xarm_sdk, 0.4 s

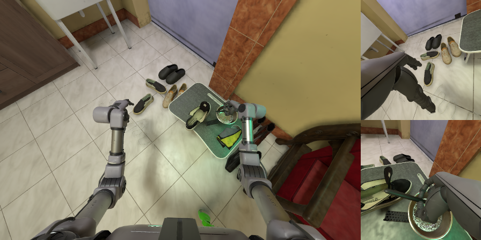R 579 -292 393, -11 40 -91, 99 0 -12, 1, tips 15 33 108, 22 55 110, 5 44 63, -12 43 55, -28 41 51. L 528 330 454, 0 0 -100, -100 0 0, 96, tips 15 12 123, 26 -105 124, 5 -106 125, -11 -40 66, -27 -38 59. Base. Camera 216 1 1143, 36 1 -93, 3 -100 0
right.set_servo_cartesian([578.7, -291.7, 392.8, -172.4, -23.6, 86.7])
right.set_gripper_position(10)
right.move_thumb(15.3, 33.4, 108.1)
right.move_index(21.5, 54.5, 109.6)
right.move_middle(5.0, 44.4, 63.1)
right.move_ring(-11.8, 42.9, 55.2)
right.move_little(-27.8, 40.5, 50.6)
left.set_servo_cartesian([527.7, 330.0, 454.3, -180.0, 0.0, -90.0])
left.set_gripper_position(850)
left.move_thumb(15.0, 12.3, 123.0)
left.move_index(25.9, -105.4, 124.4)
left.move_middle(5.0, -106.2, 125.3)
left.move_ring(-11.3, -40.0, 66.2)
left.move_little(-27.1, -37.7, 59.3)
base.move(0.0, 0.0, 0.0)

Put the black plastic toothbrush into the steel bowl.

right.set_servo_cartesian([579.4, -294.0, 382.8, -172.5, -25.0, 87.6])
right.set_gripper_position(0)
right.move_thumb(15.7, 37.9, 106.7)
right.move_index(21.5, 48.7, 105.8)
right.move_middle(5.0, 44.4, 63.0)
right.move_ring(-11.7, 43.0, 55.1)
right.move_little(-27.6, 40.6, 50.5)
left.set_servo_cartesian([527.8, 330.4, 454.4, -180.0, 0.0, -90.0])
left.move_thumb(15.0, 11.9, 123.1)
left.move_ring(-11.1, -39.6, 66.6)
left.move_little(-26.7, -37.5, 60.1)
